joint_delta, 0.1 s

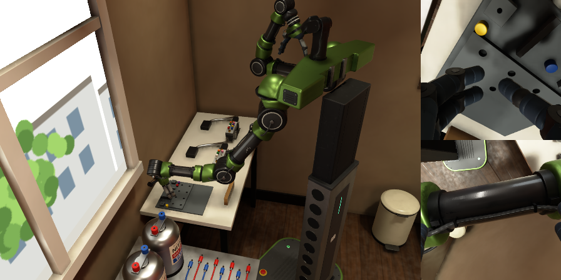R joints -5 79 126 -4 115 2, 276 -195 1551, 0 0 -100, 100 0 0, 126, tips 0 -75 146, 12 74 147, -12 74 147. L joints 35 27 67 35 -91 123, 534 461 922, -25 -18 -95, 86 -49 -14, 14, tips 0 16 146, 12 -15 147, -12 -15 146. Torso joints 741. Base. Camera -663 1274 2261, 60 -56 -58, -71 -70 -5

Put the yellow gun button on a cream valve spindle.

L534550382500545469501t500501500i500501500m500500500 B500500500
